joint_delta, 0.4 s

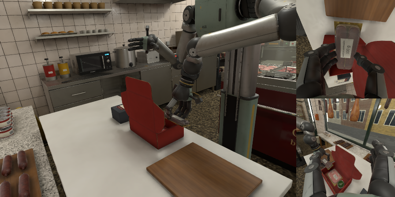R joints 1 22 15 135 -66 -5 136, 495 -103 1290, 58 81 -7, 81 -56 16, 126, tips 0 -75 145, 23 74 147, 0 74 147, -23 74 147. L joints 68 53 -90 115 -59 -28 -26, 494 181 999, 28 -18 -94, 94 22 24, 43, tips 0 30 145, 23 -30 146, 0 -30 147, -23 -29 146. Torso joints 923. Base. Camera 886 822 1354, -37 -87 -33, -91 41 -8

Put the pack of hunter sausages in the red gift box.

R499500501502500501500500 L517335522334430620531485t500481494i500507499m500513497r500510498
